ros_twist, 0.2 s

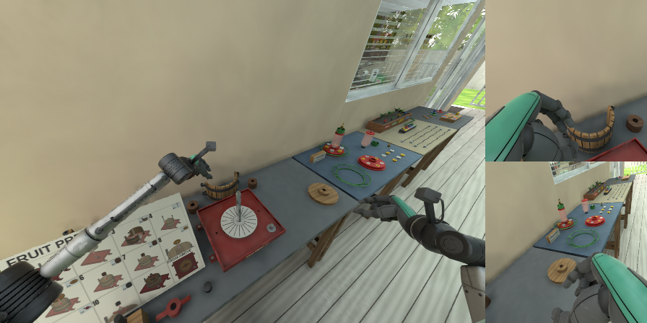R 397 -394 269, 59 48 -65, 64 -77 1, 19, tips 15 23 124, 15 71 126, 7 44 74, -10 40 66, -21 39 60. L 574 94 280, 30 -39 -87, -90 -42 -12, 20, tips 16 -30 124, 24 -64 125, 6 -65 125, -9 -40 65, -21 -39 58. Base. Camera 93 -6 675, 81 -5 -58, -6 -100 0

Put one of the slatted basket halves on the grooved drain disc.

right_twist: {linear: {x: 0.000, y: 0.000, z: 0.000}, angular: {x: 0.00, y: 0.00, z: 0.00}}
right_gripper: {position: 0.019}
right_thumb: {thumb_x: 0.000, thumb_y: 0.000, thumb_z: 0.000}
right_index: {index_x: 0.000, index_y: 0.000, index_z: 0.000}
right_middle: {middle_x: 0.000, middle_y: 0.000, middle_z: 0.000}
right_ring: {ring_x: 0.000, ring_y: 0.000, ring_z: 0.000}
right_little: {little_x: 0.000, little_y: 0.000, little_z: 0.000}
left_twist: {linear: {x: 0.154, y: -0.080, z: -0.169}, angular: {x: 0.14, y: -0.05, z: 0.05}}
left_gripper: {position: 0.025}
left_thumb: {thumb_x: 0.000, thumb_y: 0.000, thumb_z: 0.000}
left_index: {index_x: 0.000, index_y: 0.000, index_z: 0.000}
left_middle: {middle_x: 0.000, middle_y: -0.006, middle_z: -0.001}
left_ring: {ring_x: 0.000, ring_y: 0.000, ring_z: 0.000}
left_little: {little_x: 0.000, little_y: 0.000, little_z: 0.000}
cmd_vel: {linear: {x: 0.000, y: 0.000}, angular: {z: 0.00}}
